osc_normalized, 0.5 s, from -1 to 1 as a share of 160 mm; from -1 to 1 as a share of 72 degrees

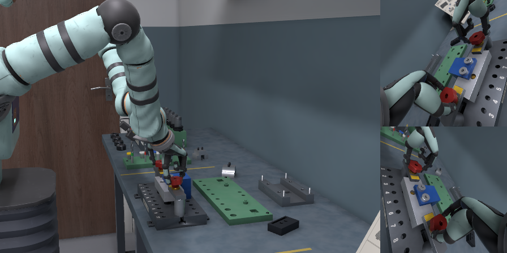R 483 -85 114, 0 0 -100, 89 46 0, 19, tips 12 17 105, 13 59 105, 6 36 54. L 482 89 114, 0 1 -100, -93 37 0, 18, tips 14 -18 104, 12 -61 106, 6 -36 54. Base. Camera 205 -1237 500, 26 94 -20, 96 -27 -1

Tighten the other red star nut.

[0.002, -0.007, -0.005, -0.003, 0.006, -0.625, 0.91, 0.000, 0.000, 0.000, 0.000, 0.000, 0.000, 0.000, 0.003, -0.006, -0.001, -0.005, 0.000, 0.000, 0.001, -0.624, 0.91, 0.000, 0.000, 0.000, 0.000, 0.000, 0.000, 0.000, -0.003, -0.006, 0.000, 0.000, 0.000]
